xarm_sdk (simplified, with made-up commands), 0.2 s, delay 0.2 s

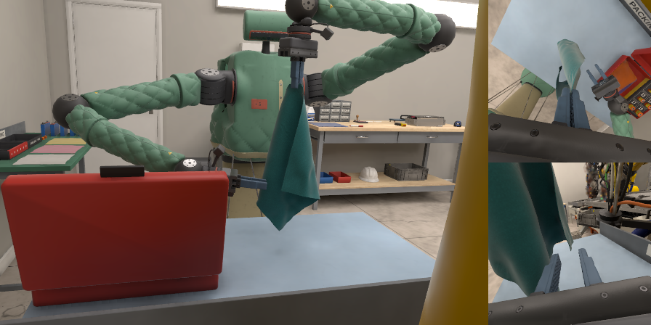R 665 -167 213, 23 97 -10, 97 -22 8, 30. L 627 -71 494, 0 0 -100, 44 -90 0, 2. Base. Camera 1623 -450 504, -95 23 -22, 22 97 4
right.set_servo_cartesian([665.2, -167.1, 212.8, 141.5, -82.9, 115.3])
right.set_gripper_position(232)
left.set_servo_cartesian([627.1, -70.9, 494.1, -179.7, 0.0, 25.9])
left.set_gripper_position(18)
base.move(0.0, 0.0, 0.0)

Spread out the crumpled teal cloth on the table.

right.set_servo_cartesian([668.1, -156.2, 212.6, 141.5, -82.9, 115.3])
left.set_servo_cartesian([627.1, -71.0, 494.2, -179.7, 0.0, 26.0])
left.set_gripper_position(0)
